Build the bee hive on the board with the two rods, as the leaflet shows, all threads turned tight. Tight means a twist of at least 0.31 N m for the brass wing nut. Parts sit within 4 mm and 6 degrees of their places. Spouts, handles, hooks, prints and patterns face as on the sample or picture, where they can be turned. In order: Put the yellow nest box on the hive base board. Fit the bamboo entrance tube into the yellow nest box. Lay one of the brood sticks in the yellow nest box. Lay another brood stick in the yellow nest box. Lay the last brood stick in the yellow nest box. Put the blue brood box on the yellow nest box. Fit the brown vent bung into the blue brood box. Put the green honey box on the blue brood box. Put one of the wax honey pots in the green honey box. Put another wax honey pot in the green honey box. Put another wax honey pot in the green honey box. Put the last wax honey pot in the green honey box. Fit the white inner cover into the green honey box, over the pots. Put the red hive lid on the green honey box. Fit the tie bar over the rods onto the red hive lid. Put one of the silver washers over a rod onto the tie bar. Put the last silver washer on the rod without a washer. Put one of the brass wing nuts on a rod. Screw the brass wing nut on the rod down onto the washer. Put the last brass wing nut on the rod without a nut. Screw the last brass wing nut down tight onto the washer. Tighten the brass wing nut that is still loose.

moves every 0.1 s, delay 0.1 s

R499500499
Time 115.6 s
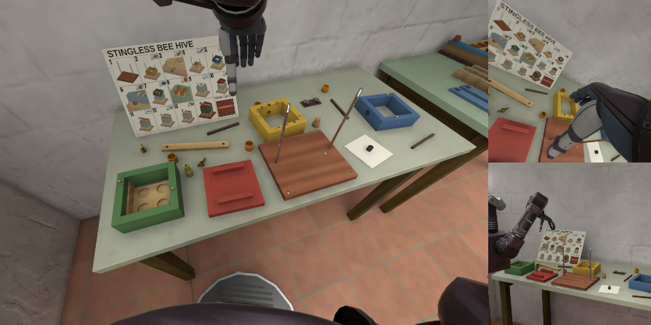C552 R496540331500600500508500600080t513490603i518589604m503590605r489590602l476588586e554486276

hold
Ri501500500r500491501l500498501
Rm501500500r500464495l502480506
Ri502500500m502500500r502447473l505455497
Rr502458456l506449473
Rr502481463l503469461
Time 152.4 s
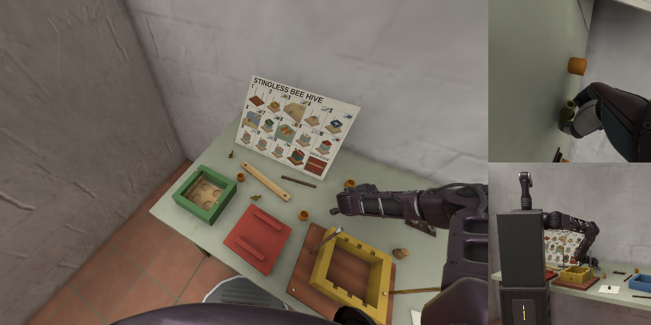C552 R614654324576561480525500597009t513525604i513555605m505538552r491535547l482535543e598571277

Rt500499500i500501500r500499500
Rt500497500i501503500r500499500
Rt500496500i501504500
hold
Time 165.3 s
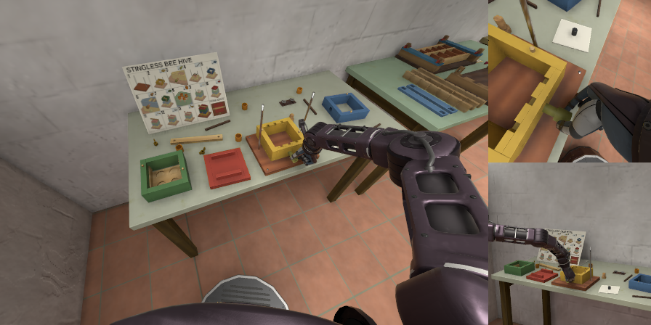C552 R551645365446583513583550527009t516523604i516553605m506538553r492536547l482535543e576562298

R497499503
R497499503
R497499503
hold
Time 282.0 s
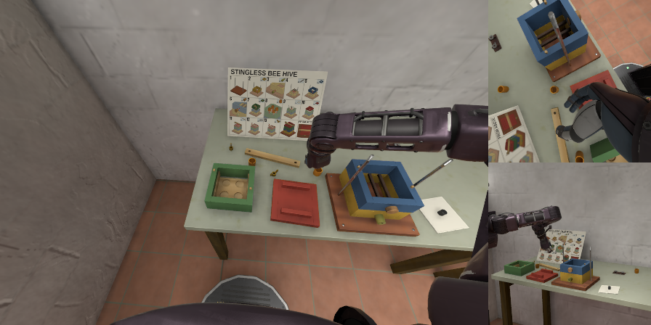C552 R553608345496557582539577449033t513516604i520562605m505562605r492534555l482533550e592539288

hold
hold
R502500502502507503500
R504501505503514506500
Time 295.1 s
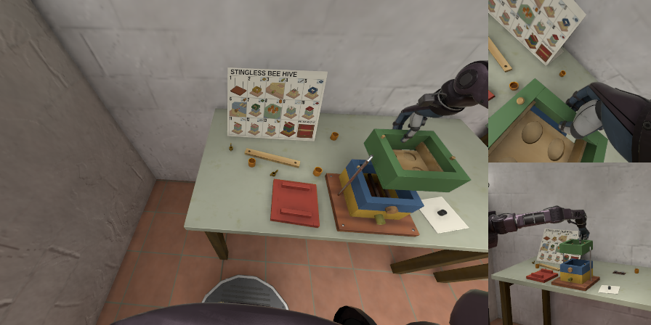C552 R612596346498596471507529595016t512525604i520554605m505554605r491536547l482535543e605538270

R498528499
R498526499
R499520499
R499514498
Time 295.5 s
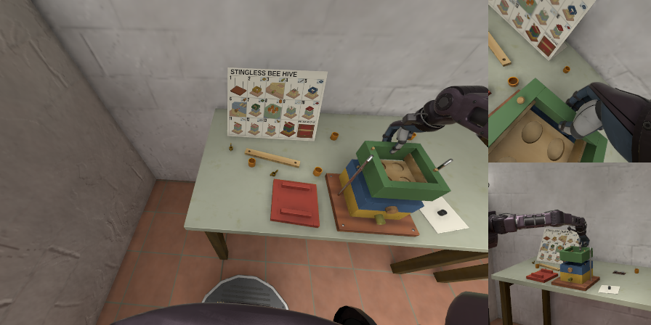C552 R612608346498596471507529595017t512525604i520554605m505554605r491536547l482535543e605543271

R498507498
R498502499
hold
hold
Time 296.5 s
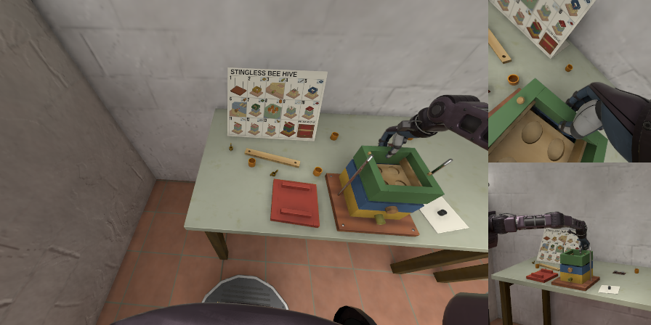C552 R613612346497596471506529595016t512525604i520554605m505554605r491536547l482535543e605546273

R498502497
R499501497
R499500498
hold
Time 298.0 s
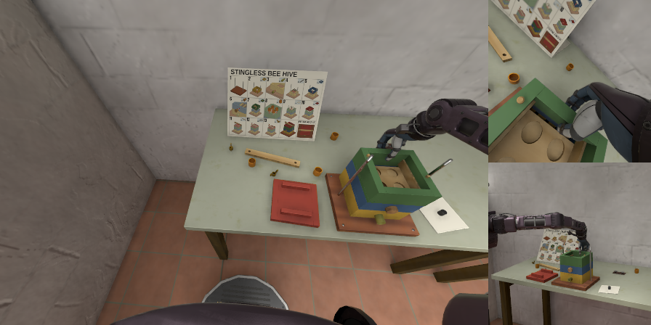C552 R613614346497596471506529595031t512518604i520561605m505561605r492536548l482535544e605547273

R498498499r500499503l500499503
R498489499
R499479498r500500502l501500501e502490497
R499471498l501500501e502487496
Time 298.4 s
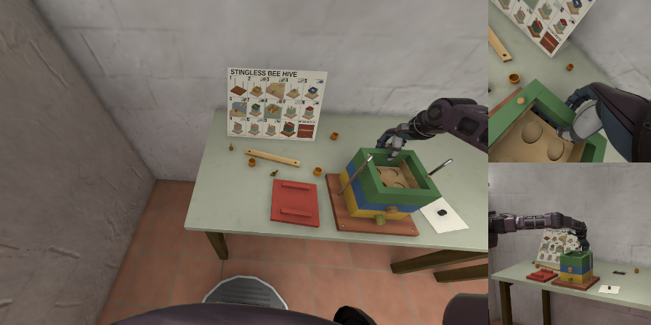C552 R612613346497596471506529595034t512516604i520563605m505563605r492534552l482533547e605546272

R499470499l500500501e501487496
R499480499r500500502l500500501
R498492499l500500501
Rl500500501
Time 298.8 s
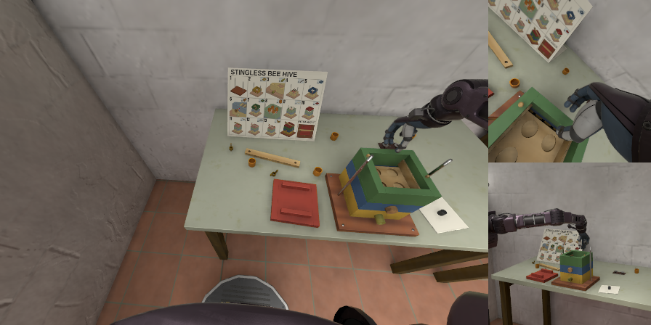C552 R613602346497596471506529595034t512516604i520563605m505563605r492534554l482533549e606542271

Rl500500501
hold
hold
R499499500
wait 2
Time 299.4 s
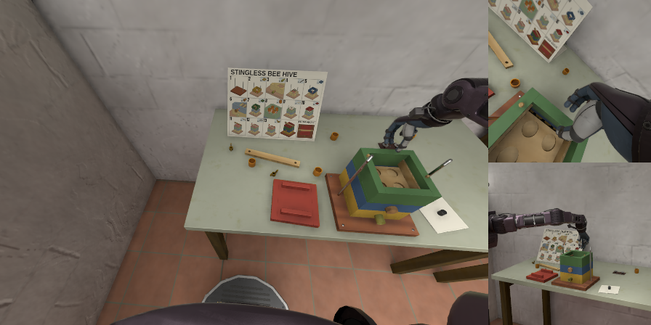C552 R613602346497596471506529595034t512516604i520563605m505563605r492534555l482533550e606542271

hold
Rt500499500i499501500m500499500
Rt500494501i498507501m500491495
Rt500484501i496517501m499480483
Rt500478500i495522499m500476467
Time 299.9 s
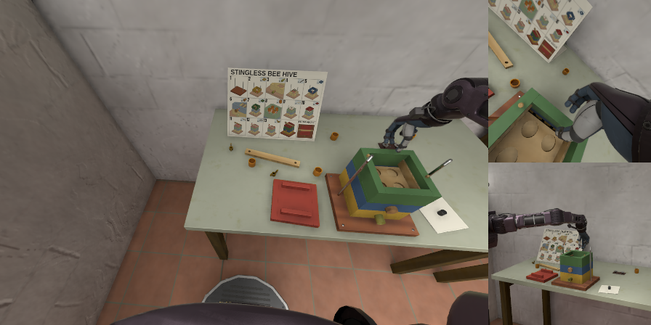C552 R613602346497596471506529595039t512510605i518571607m504552598r492534555l482533550e606542271

Rt501480498i495518497m501484468
Rm501496480
Rm500499492
Rt500498499m500499495
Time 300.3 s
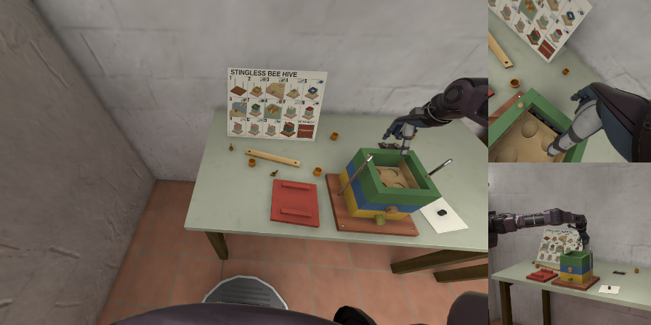C552 R613602346497596471506529595058t513491604i513587605m505537567r492534555l482533550e606542271

Rm500499496
hold
R492499500501501500500t499513502i499491501
R472499504502503502500t500517502i500488501
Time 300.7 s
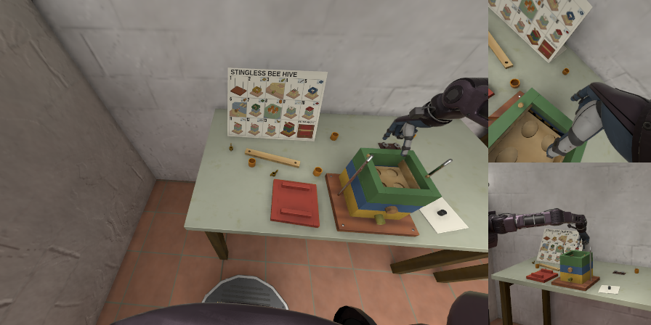C552 R612602346497596471507529596055t513492604i513584605m505536563r492534555l482533550e606542271

R453499508503505503500t500515501i500489500
R443499510504506503500t500510500e496494504
R442499509505506503500t500509500i500494499e494492508
R442499509505506504500t500505500i500497500e492492510
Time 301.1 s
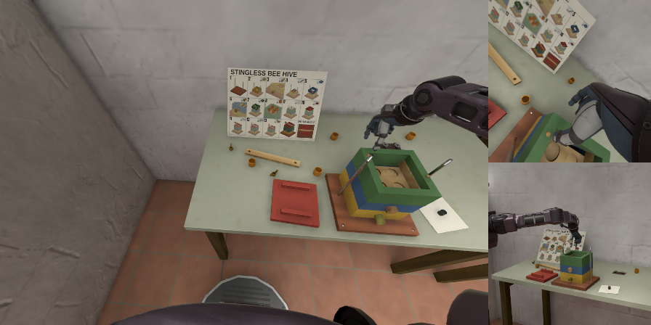C552 R594602349492597476512525596034t513508605i513573606m505536562r492534555l482533550e605540272

R443499509505506504500t500503500i500496500e490494513
R443500509505506504500t500502500i500495500e487495517
R444500509505506504500e484495520
R443499509505507504500t500504499i500496499
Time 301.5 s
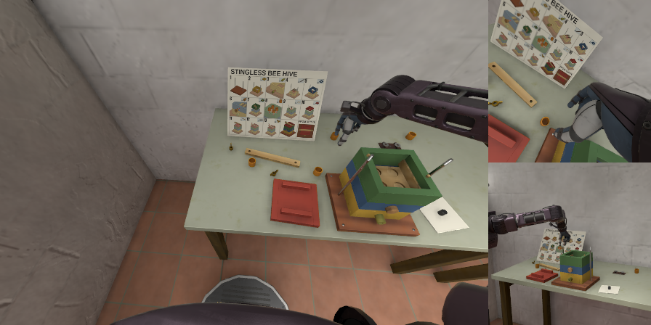C552 R567602354485598485520518596025t513513605i513566606m505536562r492534555l482533550e599536280

R444501509505507503500t500500499i500499500
R446506508505506503500
R449513508505506503500t500499500
R455523507505507503500e475511523
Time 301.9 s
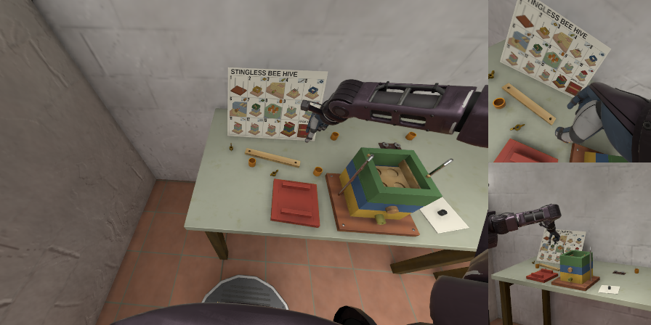C552 R548604358480598492527513595024t513514604i513565605m505536562r492534555l482533550e592536287

R459531506506507503500
R462538505506506503500
R464543505506506503500
R466545505506507503500
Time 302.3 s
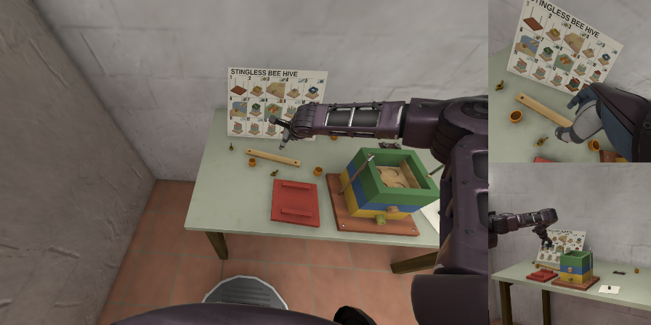C552 R531617361476597501535507593024t513514604i513565606m505536562r492534555l482533550e581543297

R466544504506507503500e469537514
R469540504506506502500
R474534503505504501500
R480526502503503501500
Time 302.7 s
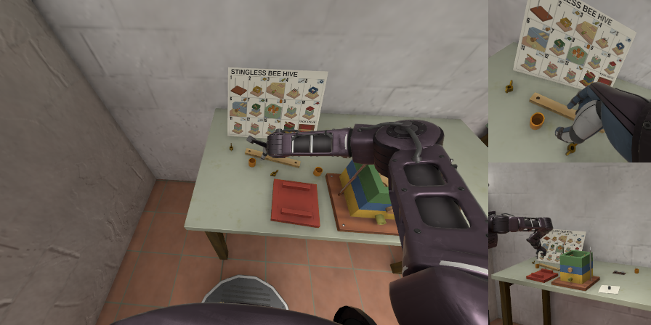C552 R516637363473596512544501590024t513514604i513565606m505536562r492534555l482533550e567562303

R486517502
R492509501501501500500
hold
R499500499
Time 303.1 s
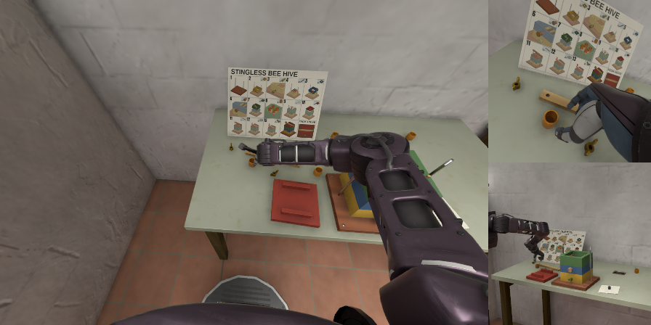C552 R512642364473595514545500589024t513514604i513565606m505536562r492534555l482533550e562567303

hold
hold
R493508504
R487515508
R486517508
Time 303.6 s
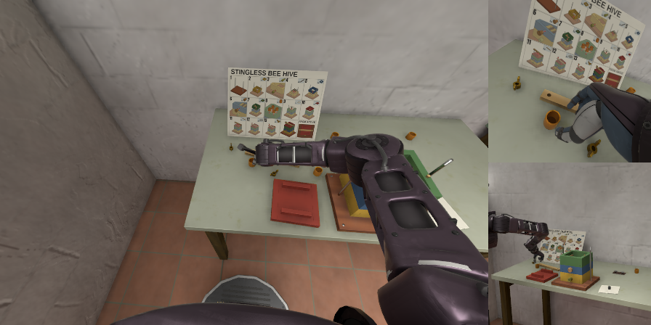C552 R511644366473595514545500589024t513514604i513565606m505536562r492534555l482533550e560568303

R491515505e483510501
R496512502
R499510500
R499506499
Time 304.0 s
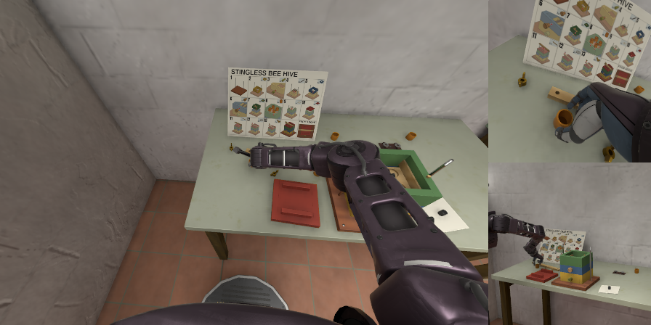C552 R508651368473595514545500589024t513514604i513565606m505536562r492534555l482533550e553574303

hold
hold
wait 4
R500500500
hold
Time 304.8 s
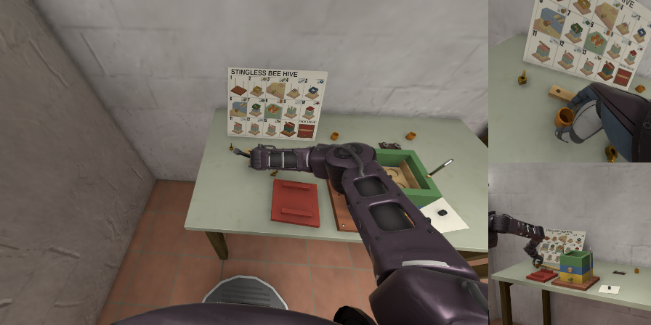C552 R508652368473595514545500589024t513514604i513565606m505536562r492534555l482533550e553574303

hold
hold
Rt500510500i500489500
Rt500504500i500495499m500500499
R499499499t500503500i500496499m500501500
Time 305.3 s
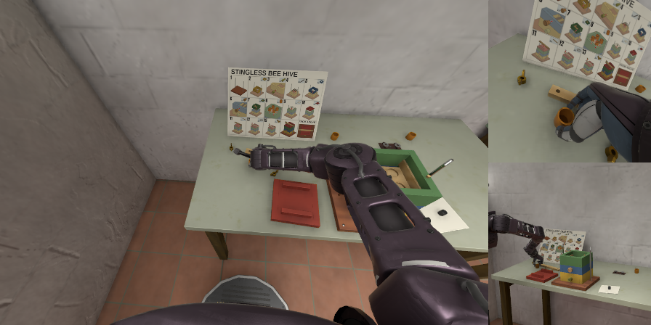C552 R508652368473595514545500589017t513518604i513560606m505536562r492534555l482533550e553574303

Rt500501500i500497499
Rt500505499i500493499m500500499r500500499l501500499
Rt500504499i500494499m500500497r500500497l501500498
R500493499i500496500
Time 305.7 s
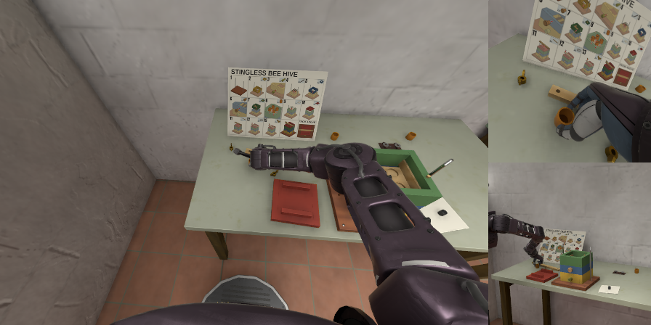C552 R508652368473595514545500589016t512519604i513558605m505537561r492534554l482533549e553574303

R502483498m500500497l500500498
R508475497500501500500t501504500r500500498
R518470495500502500500t501505499i501495499l500501499e526476500
R529469493500503500500e533474497
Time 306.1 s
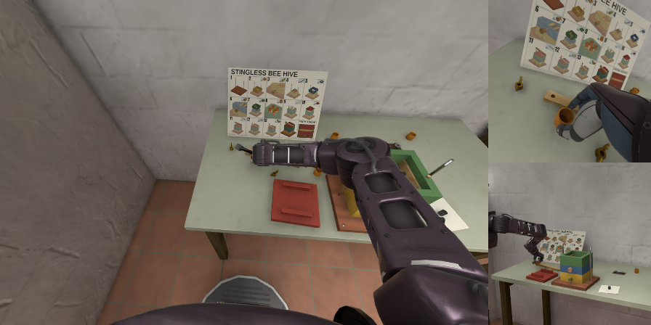C552 R512643367473595514547500588016t513519604i513558605m505537558r492534551l482533547e560568303

R538470490500504500500e539475492
R545470489500504500500t500506499i500495499m500500499e544476486
R548471489500504500500i500494499r500501499l500500499e543475483
R548471489500505500500t500507499i501493499m500500498
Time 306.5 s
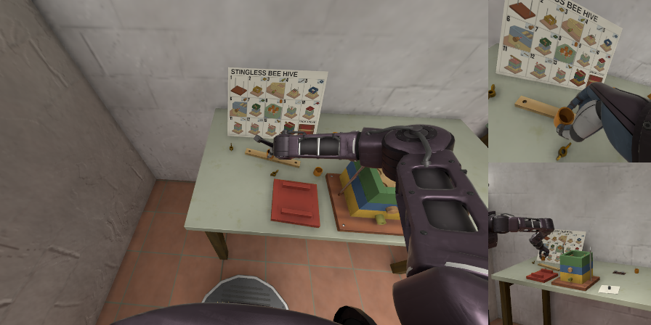C552 R528632364474595516551499586016t513519604i513558605m505537557r492534551l482534546e573560300

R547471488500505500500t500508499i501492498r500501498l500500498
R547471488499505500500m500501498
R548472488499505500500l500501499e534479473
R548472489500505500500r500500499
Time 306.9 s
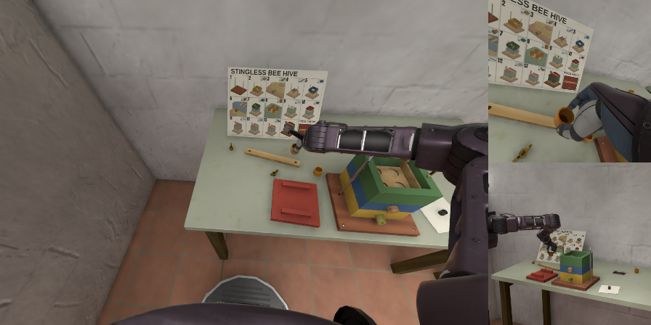C552 R551618359474595518558500582016t512519604i513557605m505538555r492535549l482534544e592549288

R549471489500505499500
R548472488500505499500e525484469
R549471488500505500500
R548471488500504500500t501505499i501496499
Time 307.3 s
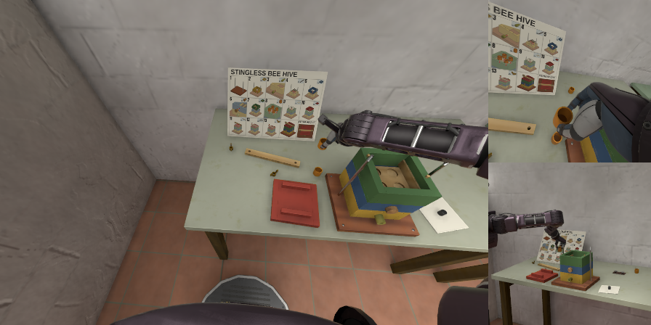C552 R572607354476595520564500577015t512520604i513557605m505538555r492535548l482535544e604543275

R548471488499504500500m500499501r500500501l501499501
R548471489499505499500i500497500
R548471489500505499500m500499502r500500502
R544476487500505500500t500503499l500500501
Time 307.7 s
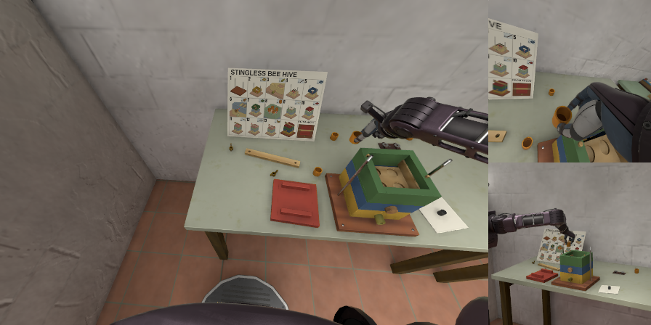C552 R592595350478595521569500573013t513521604i512557605m505537556r492535550l482534545e611540261

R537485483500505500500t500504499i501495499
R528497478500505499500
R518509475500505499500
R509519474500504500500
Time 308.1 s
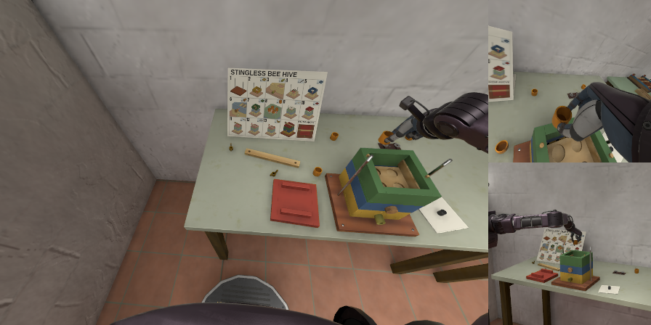C552 R604592343479595522573500568013t513521604i513557605m505536557r492535551l482534546e614542253

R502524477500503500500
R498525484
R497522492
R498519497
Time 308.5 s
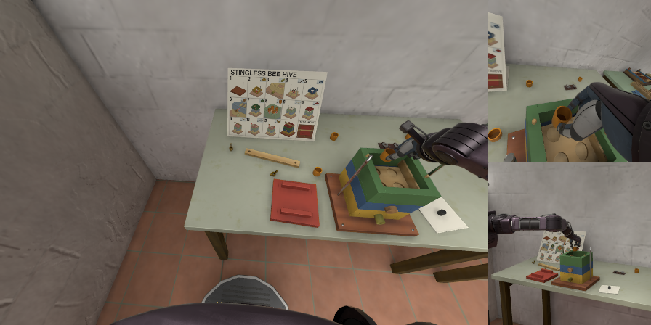C552 R606602335480595523575500566013t513521604i513557605m505536557r492535551l482534546e616546245

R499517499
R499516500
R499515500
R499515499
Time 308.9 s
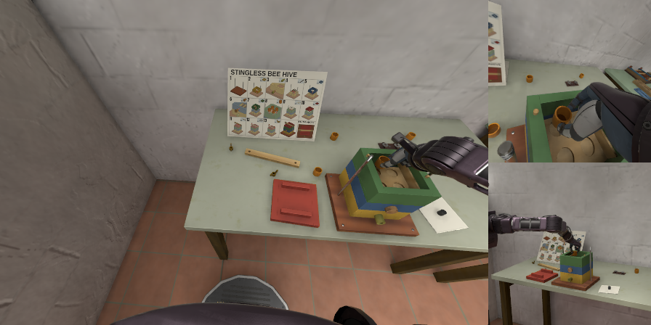C552 R606610334480595523575500566013t513521604i513557605m505536557r492535551l482534546e616548246

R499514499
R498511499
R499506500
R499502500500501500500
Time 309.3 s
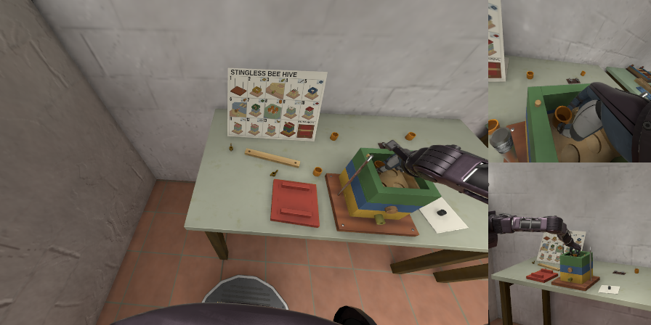C552 R606615334480595523575500566013t513521604i513557605m505536557r492535551l482534546e615549248

hold
hold
hold
R500500499502500500500
R501501498503500500500
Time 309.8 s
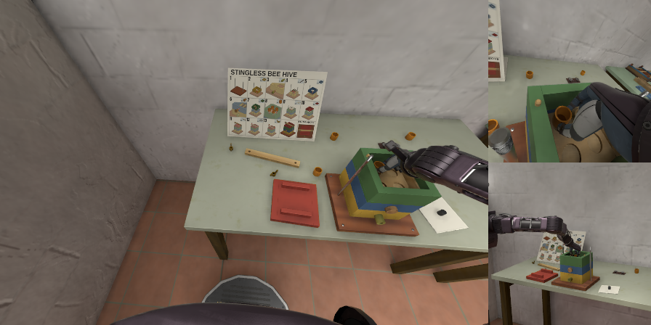C552 R606615334480595524576500565013t513521604i513557605m505536557r492535551l482534546e615549248

R501501496503500501500
R500501497503500501500
R499502498
R499504499501500500500
